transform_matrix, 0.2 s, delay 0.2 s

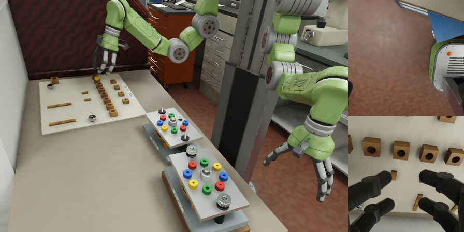R 512 -344 118, 37 -1 -93, 6 100 1, 30, tips 18 -23 146, 18 23 147, -18 23 147, -18 -22 147. L 358 467 73, 0 0 -100, 0 -100 0, 126, tips 18 74 147, 18 -74 147, -18 -74 147, -18 74 147. Base. Camera 914 590 520, -57 -63 -53, -77 64 7
right matrix: -0.925 0.060 0.375 0.512 0.059 0.998 -0.014 -0.344 -0.375 0.009 -0.927 0.118; gripper: 0.030; thumb: 0.018 -0.023 0.146; index: 0.018 0.023 0.147; middle: -0.018 0.023 0.147; ring: -0.018 -0.022 0.147
left matrix: 1.000 0.000 -0.002 0.358 0.000 -1.000 -0.002 0.467 -0.002 0.002 -1.000 0.073; gripper: 0.126; thumb: 0.018 0.074 0.147; index: 0.018 -0.074 0.147; middle: -0.018 -0.074 0.147; ring: -0.018 0.074 0.147
base: 0.000 0.000 0.000

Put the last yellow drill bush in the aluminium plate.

right matrix: -0.922 0.167 0.349 0.509 0.156 0.986 -0.060 -0.436 -0.354 -0.001 -0.935 0.107; middle: -0.018 0.023 0.146
